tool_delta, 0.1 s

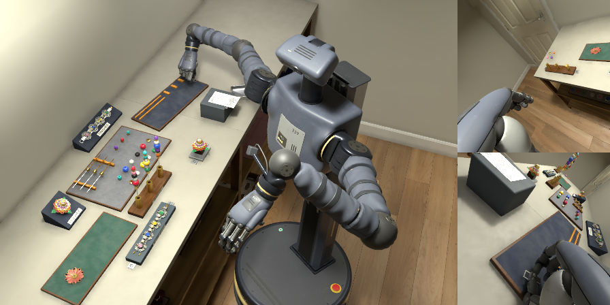R -156 1403 1928, -1 100 -3, -25 -3 -97, 3, tips 18 34 106, 18 59 108, 6 44 65, -10 41 58, -21 41 53. L 43 1046 802, 0 100 0, 83 0 56, 96, tips 15 12 123, 21 -106 124, 4 -106 125, -13 -107 122, -28 -104 102. Base. Camera 1420, 1 69 72, 100 -1 0

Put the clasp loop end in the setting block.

R498517476500500500497t500503498i501496498m500501500r500500500l500501499 L500500500 B500500500
